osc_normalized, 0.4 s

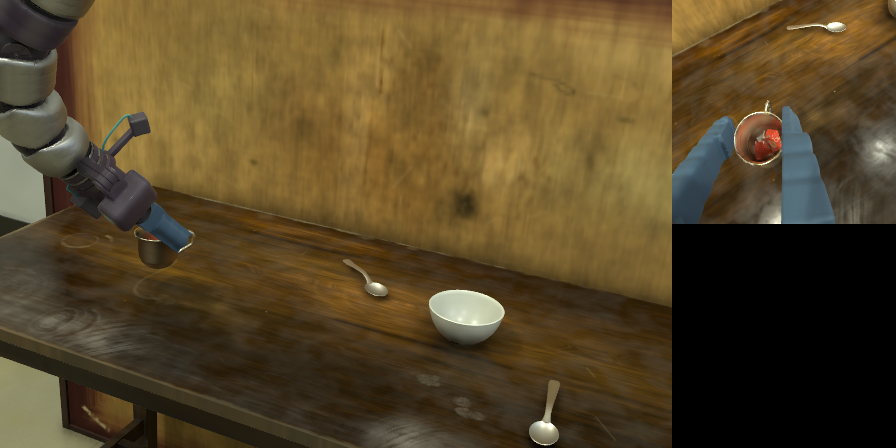R 496 291 102, 67 24 -70, 34 -94 0, 66. Camera 306 -834 592, 34 86 -37, 94 -34 6

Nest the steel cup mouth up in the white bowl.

[0.394, -0.259, 0.103, 0.003, -0.001, -0.216, -0.03]
